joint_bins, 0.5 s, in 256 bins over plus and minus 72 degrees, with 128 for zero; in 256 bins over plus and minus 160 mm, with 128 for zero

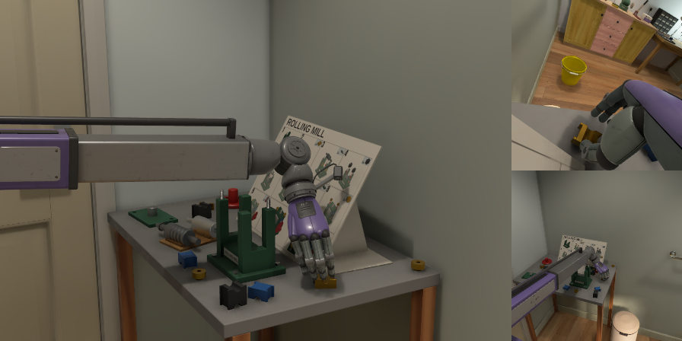R joints 2 86 303 141 87 -65, 852 -144 44, 22 -7 -97, -33 -94 -1, 38, tips 15 21 122, 21 74 123, 4 75 123, -12 75 120, -27 76 107. Torso joints 618. Base. Camera 265 -1266 555, 36 90 -25, 93 -37 -1

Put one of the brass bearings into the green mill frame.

128 127 132 127 128 128 105 128 128 128 128 128 128 128 128 128 128 128 128 128 128 128 128 128 128 128
